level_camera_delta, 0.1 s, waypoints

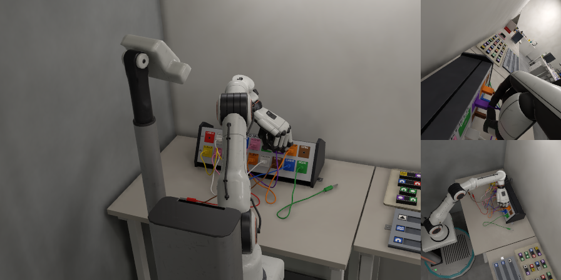R 179 1053 1712, -4 100 -8, 91 0 -41, 0, tips 24 57 153, 27 75 156, 9 64 89, -14 61 79, -31 60 72. Base. Camera 1178, -3 50 87, 100 7 0

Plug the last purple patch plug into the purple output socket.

R502503511499499499500t504526484i506472481m500499501r500500500l501500500 B500500500
